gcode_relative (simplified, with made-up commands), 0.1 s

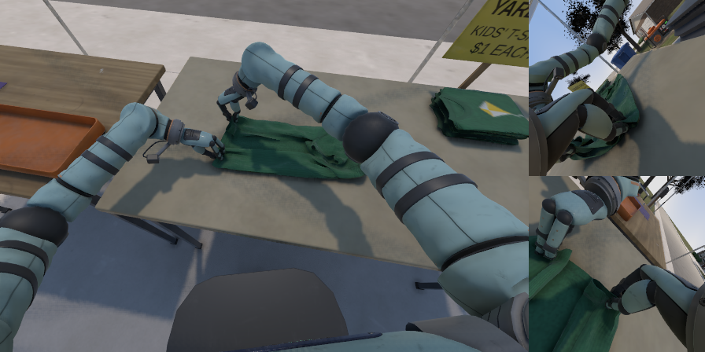R 629 39 42, -3 -7 -100, 36 93 -7, 0, tips 13 32 105, 18 43 106, 2 44 107. L 510 81 16, -5 -43 -90, 11 89 -44, 0, tips 13 -31 104, 18 -42 106, 3 -38 105. Base. Head -6 49. Camera 175 -7 479, 49 -7 -87, -10 -100 2

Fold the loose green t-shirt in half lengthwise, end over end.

T1 G91 G1 X0.0 Y-0.9 Z1.4
T2 G91 G1 X0.4 Y-1.0 Z1.1
